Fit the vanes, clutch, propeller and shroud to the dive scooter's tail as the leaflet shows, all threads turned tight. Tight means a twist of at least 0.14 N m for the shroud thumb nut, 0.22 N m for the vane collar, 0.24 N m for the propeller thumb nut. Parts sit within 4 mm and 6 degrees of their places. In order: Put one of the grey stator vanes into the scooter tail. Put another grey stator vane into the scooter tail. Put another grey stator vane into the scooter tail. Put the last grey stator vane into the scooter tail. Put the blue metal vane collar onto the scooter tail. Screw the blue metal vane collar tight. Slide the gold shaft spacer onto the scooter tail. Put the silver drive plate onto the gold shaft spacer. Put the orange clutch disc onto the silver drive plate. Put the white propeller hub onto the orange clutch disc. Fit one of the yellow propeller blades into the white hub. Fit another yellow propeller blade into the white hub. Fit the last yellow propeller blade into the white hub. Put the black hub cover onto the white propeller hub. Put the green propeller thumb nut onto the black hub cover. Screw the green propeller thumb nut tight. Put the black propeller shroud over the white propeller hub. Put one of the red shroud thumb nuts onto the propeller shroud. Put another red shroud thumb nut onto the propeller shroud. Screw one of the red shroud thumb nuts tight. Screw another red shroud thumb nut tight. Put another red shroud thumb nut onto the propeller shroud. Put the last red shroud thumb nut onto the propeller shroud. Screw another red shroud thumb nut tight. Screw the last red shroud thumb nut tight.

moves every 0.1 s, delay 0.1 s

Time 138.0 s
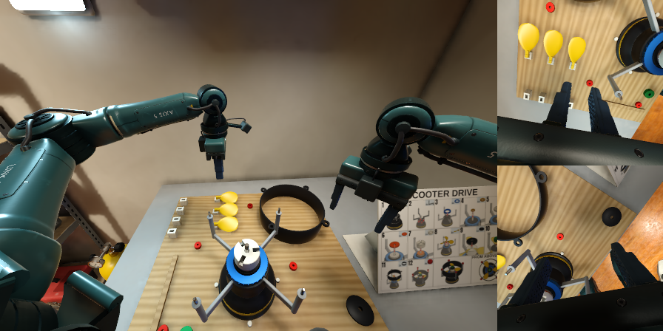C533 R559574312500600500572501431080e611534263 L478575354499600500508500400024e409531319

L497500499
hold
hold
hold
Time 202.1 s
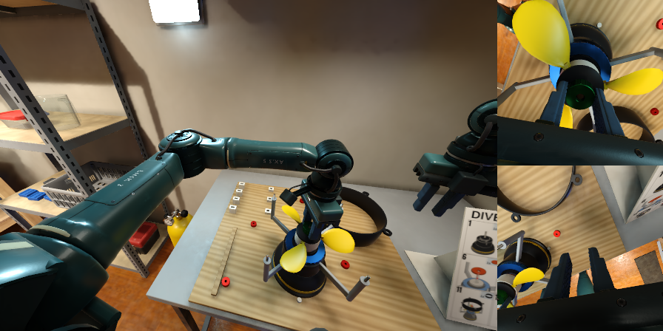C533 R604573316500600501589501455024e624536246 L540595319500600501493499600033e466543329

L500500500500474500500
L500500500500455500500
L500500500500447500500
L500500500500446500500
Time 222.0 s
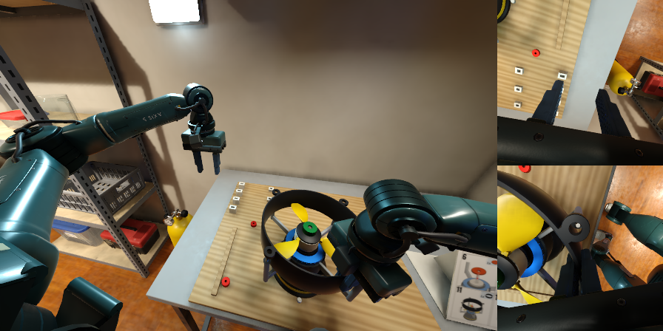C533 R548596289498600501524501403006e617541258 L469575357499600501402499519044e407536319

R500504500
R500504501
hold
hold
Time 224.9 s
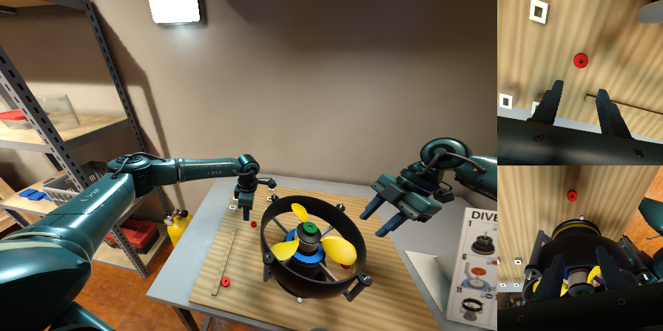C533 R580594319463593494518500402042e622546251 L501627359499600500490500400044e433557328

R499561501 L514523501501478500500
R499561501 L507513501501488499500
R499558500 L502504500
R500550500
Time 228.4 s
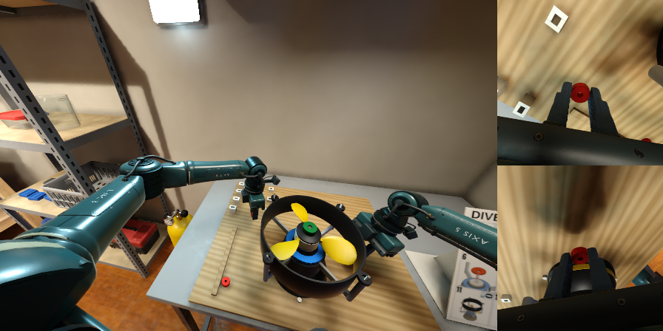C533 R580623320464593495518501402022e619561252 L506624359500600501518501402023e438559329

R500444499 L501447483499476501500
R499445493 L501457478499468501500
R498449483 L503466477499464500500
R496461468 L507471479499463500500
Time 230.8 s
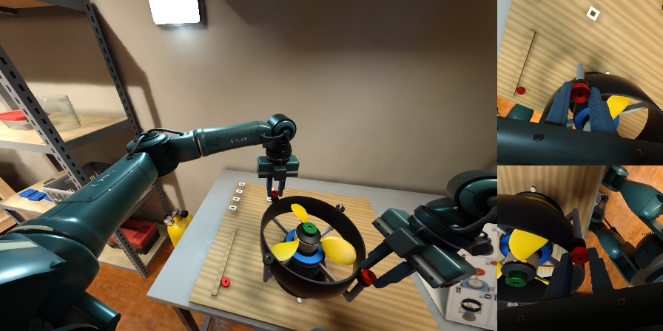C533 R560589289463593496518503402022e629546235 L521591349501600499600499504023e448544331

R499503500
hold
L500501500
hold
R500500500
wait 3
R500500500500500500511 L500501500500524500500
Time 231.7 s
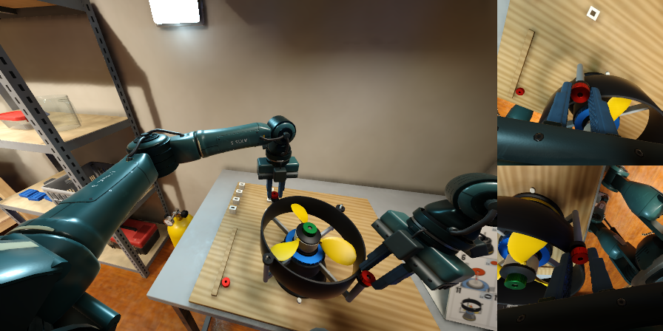C533 R560590289463593496518503402022e629547235 L521592349501600498600499504023e448545331

R500500500500496500500 L500501500501547499500
R499501501501478498500 L500501500501555499500
R499501501502460496500 L500501500501556499500
R499500501502453496500 L500501500501556499500
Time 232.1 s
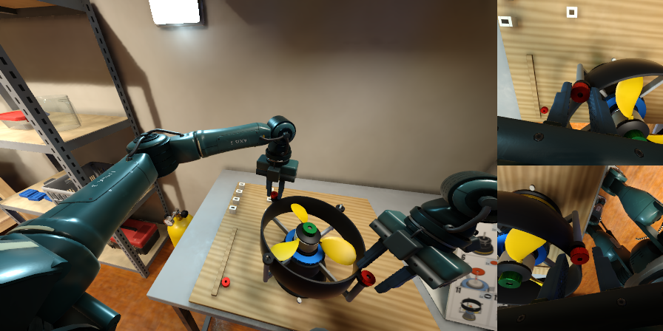C533 R560590289465593491532503405033e628547238 L521592349501600499587499450023e448545331

R500500500503453496500 L500500500501557499500
R500500500504454496500 L500500500501556499500
R500500500504454497500 L500500500501556499500
R500501500504454498500e489492518 L500500500501556499500
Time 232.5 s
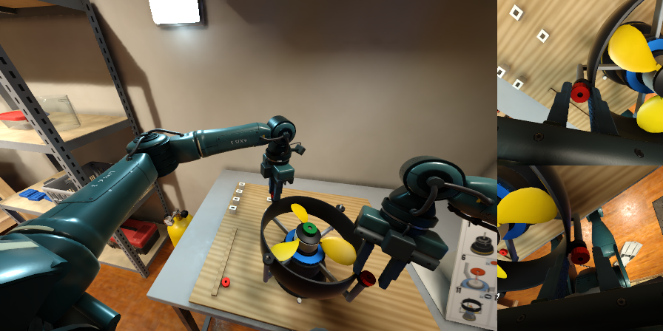C533 R559590289483596476586503450033e622547251 L521592349501600499519498402023e448545331

R501501500504454498500e492484514 L500500500501556499500
R500500500505453499500e493478510 L501500500501557499500
R500500500505454500500e494482507 L501500500500556499500
R500500500504454501500 L500500500500556499500
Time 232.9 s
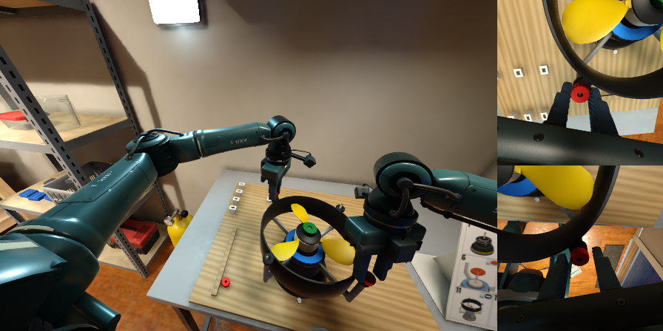C533 R560590289503597478598501518033e618541257 L521592349501600499438500422023e448544331

R500500500503454501500 L500500500501556499500
R500500500503454501500 L500500500501556499500
R500501500503454502500 L500500500500556499500
R500501500502454503500e505499493 L500500500500556499500
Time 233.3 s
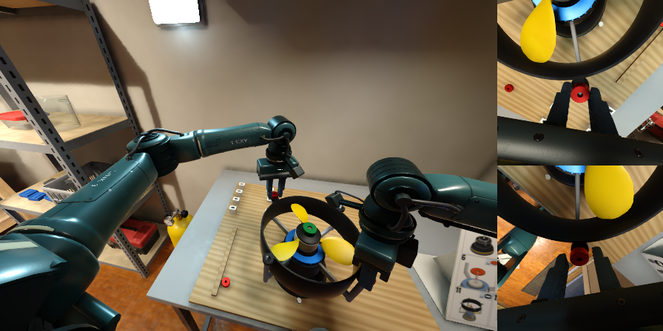C533 R559590289514599490563499578033e617539258 L521592349501600499400501495023e448544331

R500500500502454503500 L500500500501556499500
R500500500501453503500 L500500500501557499500
R500501500500454503500 L500500500500552499500
R501500500499454502500 L500500500500532500500
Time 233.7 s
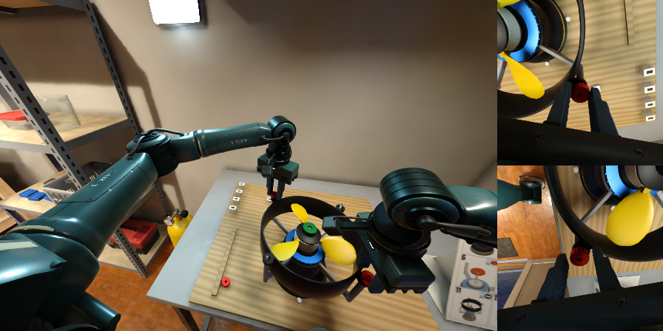C533 R559591289512599503496497600033e620540255 L521592349501600499432501573023e448544331

R500500500499454502500 L500499500500511500500
R500501500498454502500e507500489
R500501500498453502500 L500500500
R500500500497453501500
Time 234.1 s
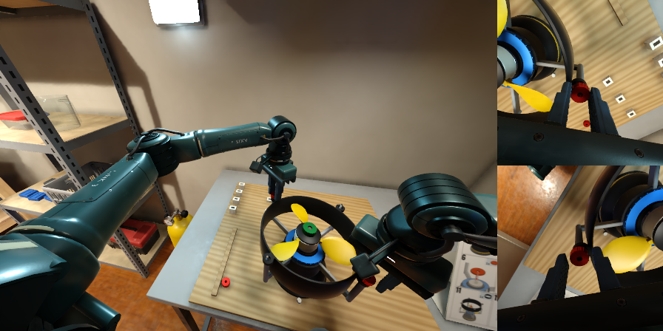C533 R560591289505600508433498574033e623541250 L521592349501600498455502589023e448544331

R500500499497454500500
R500500500497454500500
R500500500497456500481
R500501500498469499500
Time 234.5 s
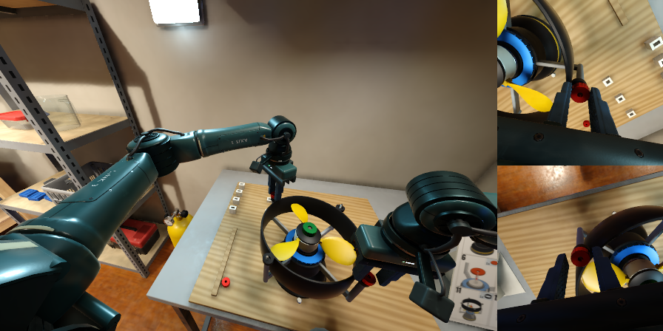C533 R560591289499600505401499512033e624542248 L521592349501600498455502589023e448544331

R500501500499488499500
R500500500499517500500
R500500500499542501500e500497500
R500500500499553501500
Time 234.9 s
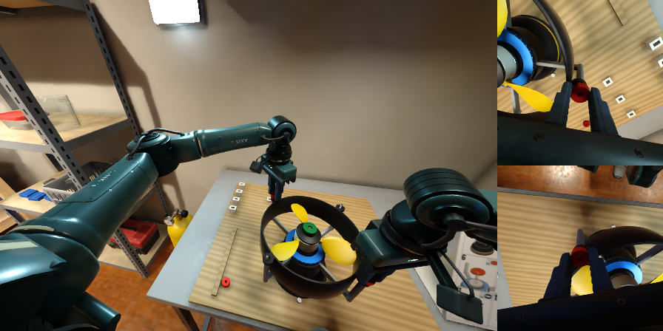C533 R560591289499600503400499496022e624543248 L521592349501600498455502589023e448544331

R500500500500554501500
R500500500500554501500
R500500500499554501500e500496500
R500500500499554502500
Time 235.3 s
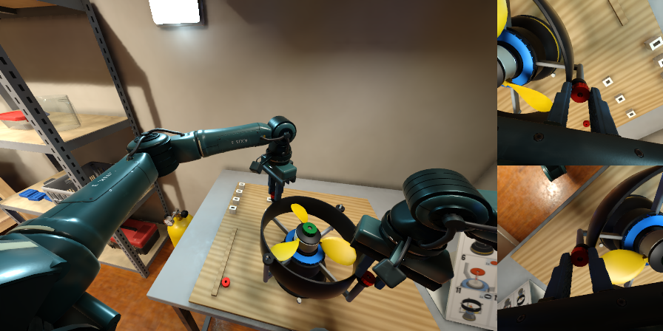C533 R560591289499600503429498570022e624542248 L521592349501600498455502589023e448544331

R500501500500555501500
R500501500500554501500
R500500500500554501500
R500500500499554501500e499497501
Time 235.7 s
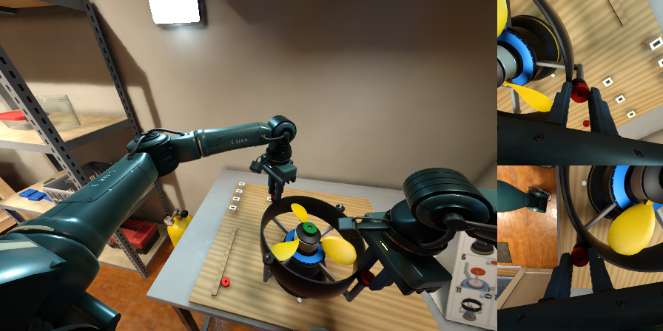C533 R560591289499600503503497600022e624541248 L521592349501600498455502589023e448544331

R500500501499554501500
R500500500500554501500
R500501500500554501500
R500501500500554501500e501497499
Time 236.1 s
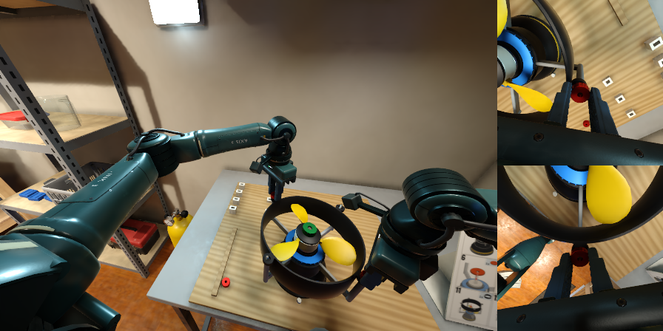C533 R560591289499600502575499566022e624541248 L521592349501600498455502589023e448544331

R500500501500554501500
R500500501499554501500
R500500500499554501500
R500501500500554501500e499497500
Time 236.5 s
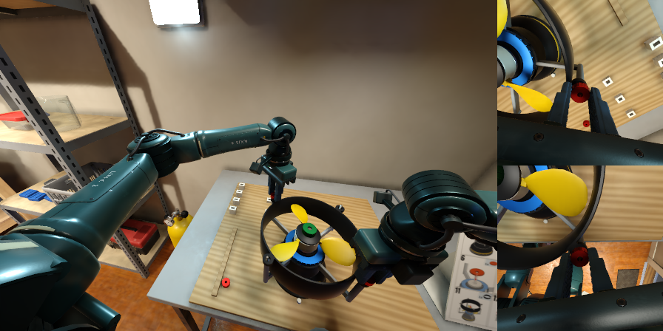C533 R560592289499600502599501490022e624541248 L521593349501600499455502589023e448545331

R500501500500554501500
R500500500500554501500
R500500501499554501500
R500500500499554501500
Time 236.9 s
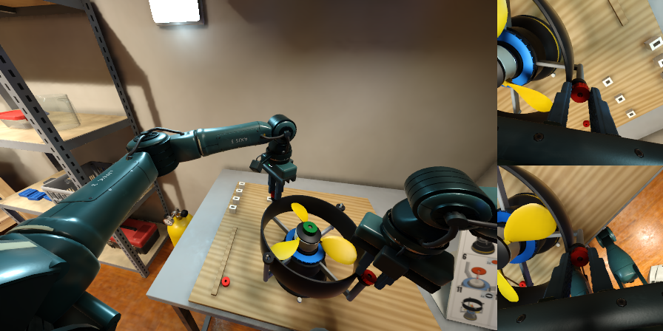C533 R560590289499600503560503420022e624538248 L521591349501600498455502589023e448544331

R500501500500551501500e501496499
R500501500500531501500
R500500500500511500500
hold
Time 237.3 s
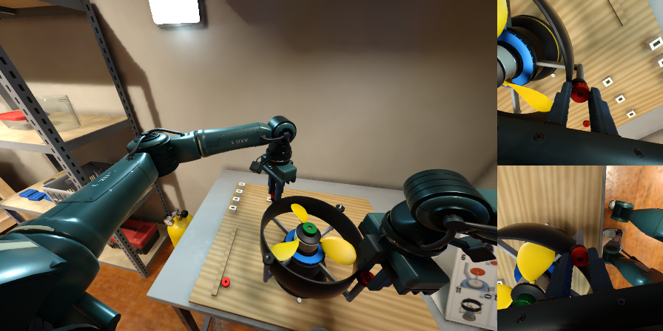C533 R560591289499600503497503400022e624538248 L521592349501600499455502589023e448544331

hold
R500500500500498500511 L500499500500499500510
R500500500500493500500 L500499500500494500500
R500500500500474500500 L500500500500475500500
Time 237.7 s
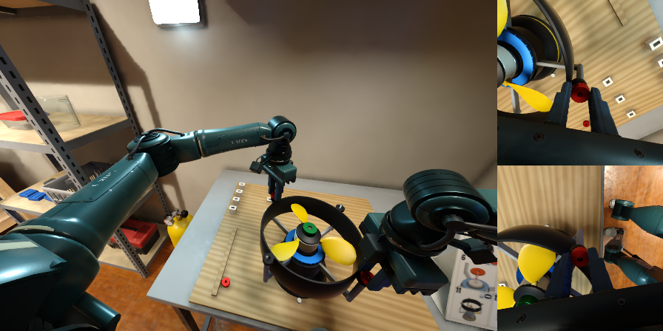C533 R559591289499600503496503400022e624538248 L521592349501600498454502589028e448544331

R500500500500455499500 L500500500500455501500
R500500500501447498500 L500500500499447501500
R500501500501445499500 L500500500499446501500
R500500500500445499500e500499500 L500500500499445501500
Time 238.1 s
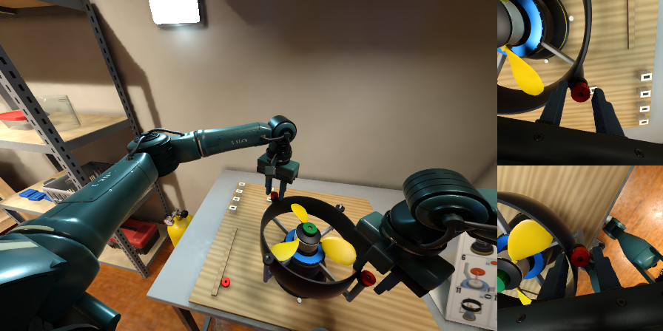C533 R560591289499600503551503414033e624539248 L521592349501600499413501550033e448544331

R500500500501445499500 L500500500500445501500
R500500500501445499500 L500500500500445501500
R500500500501445498500 L500500500499445501500
R500500501501446498500 L500500500499446501500
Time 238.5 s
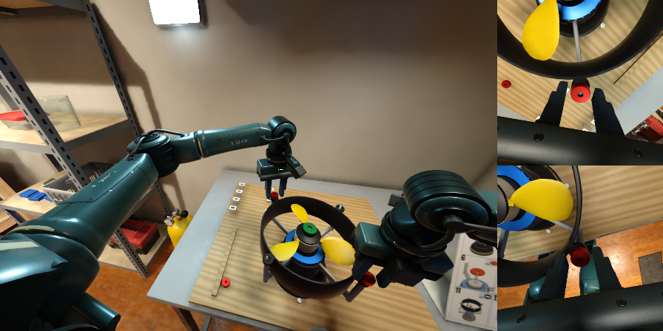C533 R560592289499600502598502481033e624540248 L521592349501600499405500469033e448545331

R500500500500445499500 L500500500499446501500
R500500500500445499500e501498499 L500500500500446501500
R500500500501445499500 L500500500500445501500e498497500
R500500500501445499500 L500500500499445501500
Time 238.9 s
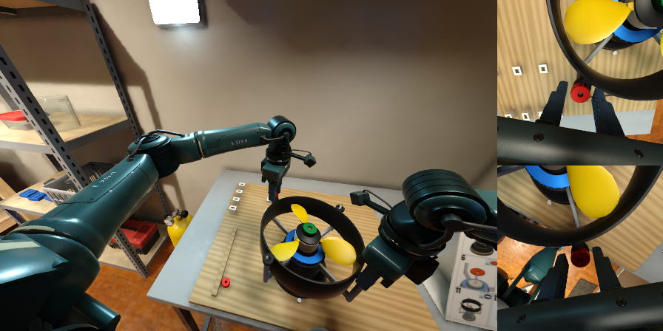C533 R559591289499600502580500560033e624541248 L521592349501600499459499409033e448545331

R500500500501445499500 L500500500499445501500
R500500500501445499500 L500500500499445501500
R500500500500445498500 L500500500500445501500
R500500500500445498500e500499501 L500500500500445501500
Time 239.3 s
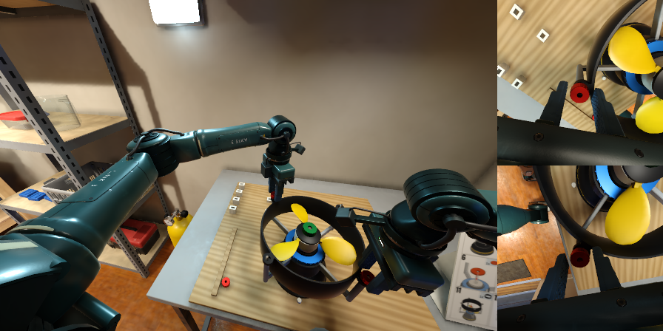C533 R559591289498600503508497600033e624541248 L521592349501600498540498409033e448544331

R500500500501445499500 L500500500499446501500
R500500500501445499500 L500500500499446501500
R500500500501445499500 L500500500499445502500
R500500500500445499500 L500500500499445502500
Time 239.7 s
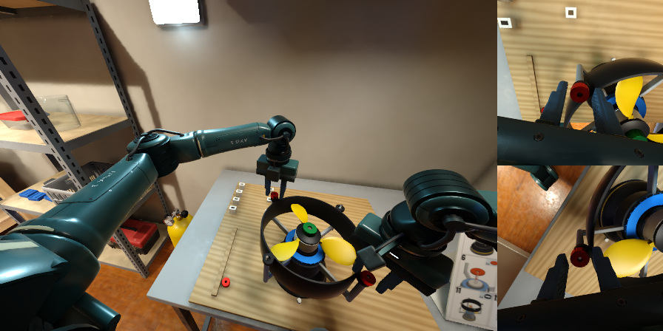C533 R560591289499600503431497573033e624542248 L521592349501600499595498468033e448545331

R500500500500448498481e501499500 L500500500500445501500
R500500500501465499500 L500500500500445501500
L500500500499449501480
R500500500499518500500 L500500500499465501500
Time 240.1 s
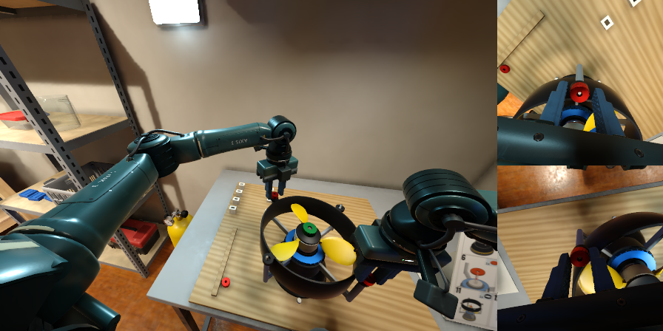C533 R560591289499600503401498510023e624542248 L521592349501600499587500549033e448545331

R500500500499545501500 L500500500500487500500
R500501500499557501500 L500500500500518499500
R500501500499558501500e499497501 L500500500501543499500
R500501500499558501500 L500500500501554499500
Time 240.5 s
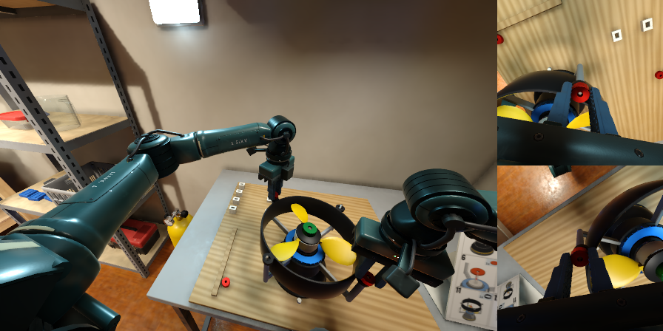C533 R560591289499600502420498560022e624542249 L521592349501600498576500565023e448545331

R500501500500558501500 L500500500501556499500
R500501500500558501500 L500500500500556499500
R500500500499558502500e499497500 L500500500500556499500
R500500501499558502500 L500500500501556499500
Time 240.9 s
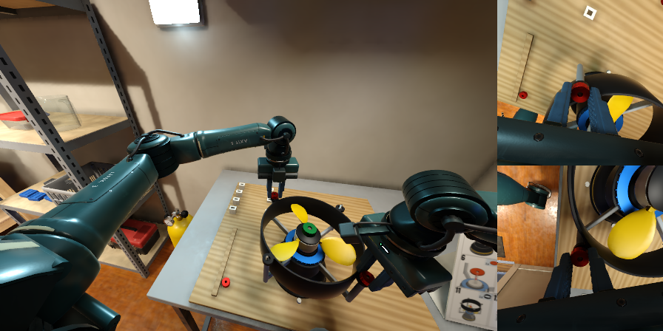C533 R560591289499600503495497600022e624542248 L521592349501600498599499487023e448545331

R500500501499558501500 L500500500501556499500
R500501500500558501500 L500500500501555499500
R500501500500558501500e501498499 L500500500500556499500
R500500500499558501500 L500500500500556499500
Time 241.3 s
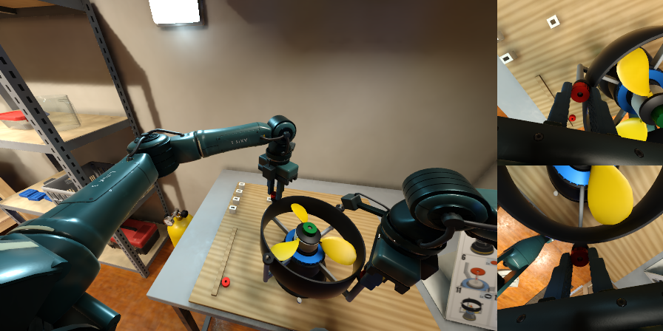C533 R560591289499600503574499567022e624541248 L521592349501600499556499417023e448545331

R500500501499558501500 L500501500501556499500
R500500500500558501500e501498499 L500500500501556498500
R500501500500558501500 L500500500500556499500
R500500500500558501500 L500500500500555499500
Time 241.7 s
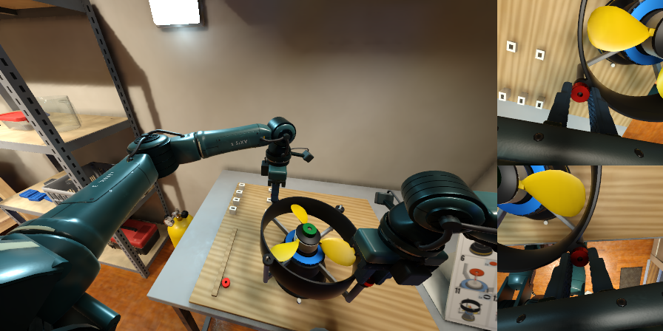C533 R560592289499600502599501485022e624541248 L521593349501600499474499404023e448545331

R500500501499558502500e499496500 L500500500501555499500
R500500501499558502500 L500500500501556499500
R500500500500558501500 L500500500500556499500
R500500500500558501500 L500500500500556499500
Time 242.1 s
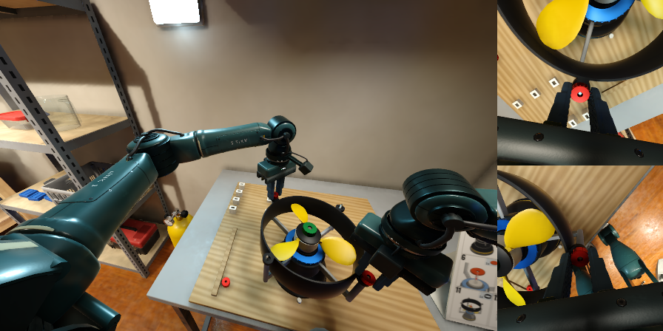C533 R560591289499600502551503414022e624539248 L521592349501600499410500456023e448544331

R499500500500554501500 L500500500501556499500
R500500500500534501500 L500500500501556499500
L500500500500556499500
R500500500500502500500 L500500500500555499500
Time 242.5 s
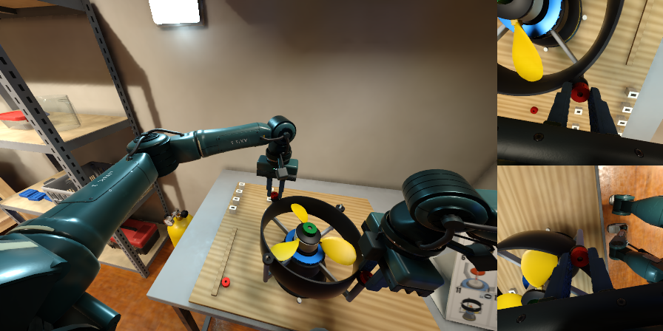C533 R560591289499600503481502402022e624539248 L521592349501600499408501539023e448545331

L500500500501552499500
L500500500501532499500
L500500500500511500500
hold
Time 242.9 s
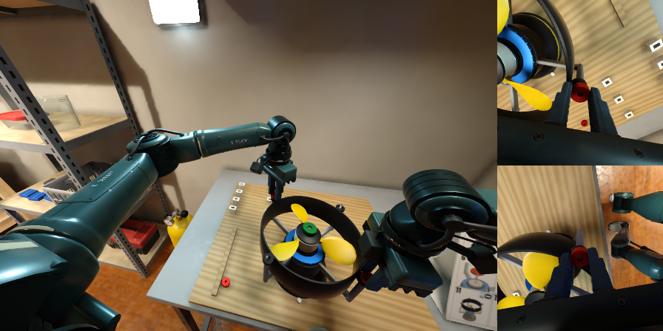C533 R560591289499600503479502402022e624539248 L521592349501600499454502589023e448545331

hold
R500500500500498500511 L500500500500498500510
R500500500500493500500 L500500500500493500500
R500500500500475500500e499497500 L500500500500475501500
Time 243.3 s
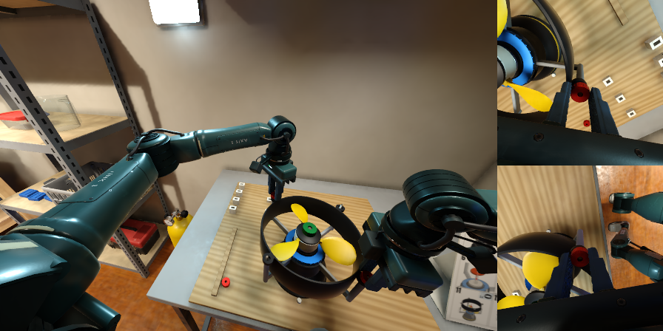C533 R560591289499600503480502402027e624539248 L521592349501600498454502589029e448545331

R500500500501456499500 L500500500499456501500
R500500500501447499500 L500500500499448501500e499497500
R500500500501445498500 L500500500500446501500
R500500500501446498500 L500500500500445501500
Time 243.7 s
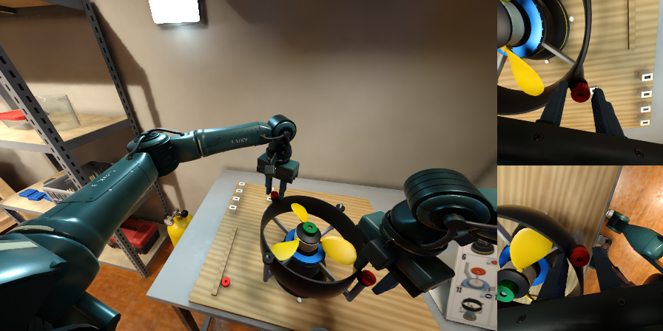C533 R559591289498600503537503407033e624538248 L521592349501600498414502551033e448544331

R500500500500446499500 L500501500499445501500
R500500500500445499500 L500500500499446501500
R500500500501446499500 L500500500499446501500
R500500500501446499500e501499499 L500500500500445501500
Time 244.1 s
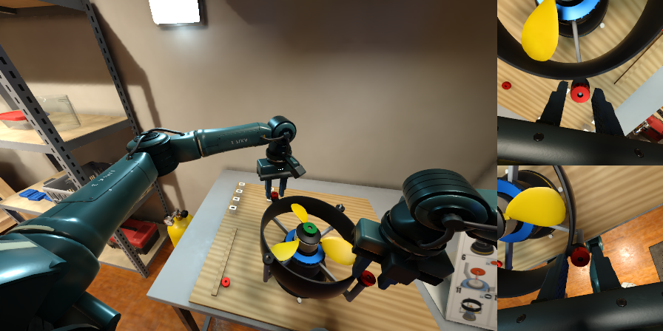C533 R560591289499600502593502464033e624540248 L521592349501600498404500470033e448544331

R500500500501445499500 L500500500500445501500
R500501500501445498500 L500500500499446501500
R500501500501446498500 L500500500499446501500
R500500500500446499500 L500500500500446501500
